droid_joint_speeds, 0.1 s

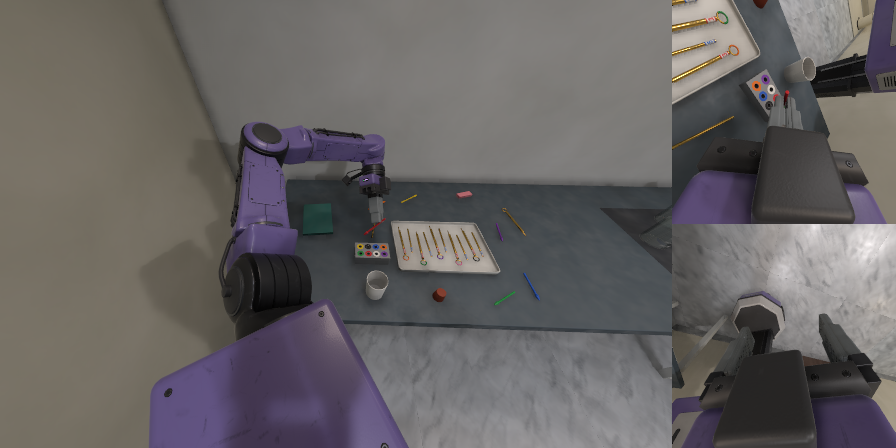R joints 170 -17 -22 117 42 -72 -11, 415 -322 1025, 0 0 -100, 0 -100 0, 94. L joints 143 73 16 82 14 -120 -32, 402 416 926, -30 -73 -61, -79 -17 59, 4. Torso joints 685. Base. Head 63 48. Camera 87 70 1400, 31 60 -74, 89 -46 0

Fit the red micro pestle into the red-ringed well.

[0.00, 0.00, 0.00, 0.00, 0.00, 0.00, 0.00, 0.00, 0.17, 0.57, 0.19, 0.35, -0.16, -0.16, -0.95, 1.00, 0.000, 0.000, 0.000, 0.00, 0.00, 0.00]
